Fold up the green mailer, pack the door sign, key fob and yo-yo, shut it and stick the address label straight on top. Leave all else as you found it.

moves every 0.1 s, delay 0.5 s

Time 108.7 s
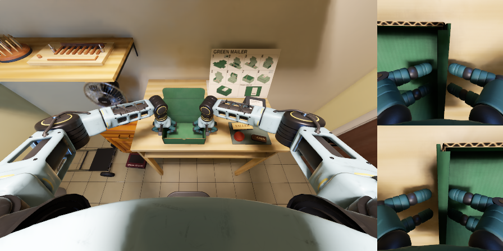C558 R521664343501600500400501501022t519481609i519519609m481519609r481481609e578584298 L466663343500600500400500501022t519519609i519481609m481481609r481519609e411584295 E500558

R500499497 L501500498
hold
R500499498
hold
hold
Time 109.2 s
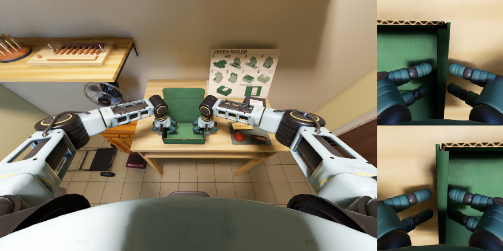C558 R521664343501600500400501501022t519481609i519519609m481519609r481481609e578584298 L466664343500600500400500501022t519519609i519481609m481481609r481519609e411584295 E500558

Lt500502502i500498502m500498502r500501502
Lt500510512i500490512m500490512r500510512
Lt500525521i500473521m500473521r500527521
Lt500540520i500462520m500462521r500538521
Lt500535512i500466513m500466513r500534513
Li500473504m500473504r500526504
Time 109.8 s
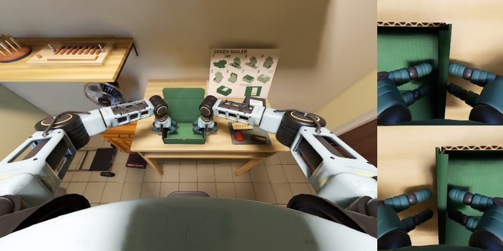C558 R521664342501600500400501501022t519481609i519519609m481519609r481481609e578584298 L466664343500600500400500501022t519519609i519481609m481481609r481519609e411584295 E500558

Lt500510499i500486500
Li500493499
hold
Rt500499502i500501502m500501502r500499502
